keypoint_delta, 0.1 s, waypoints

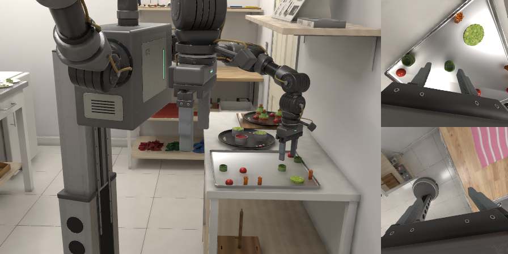R 12 219 657, 0 100 0, -25 0 -97, 110. L 388 576 1458, 0 100 0, -75 0 -66, 63. Base. Camera 1521, 0 30 95, 100 -2 0

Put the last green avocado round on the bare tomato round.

R501500500 L511505410503499498499499502 B500500500
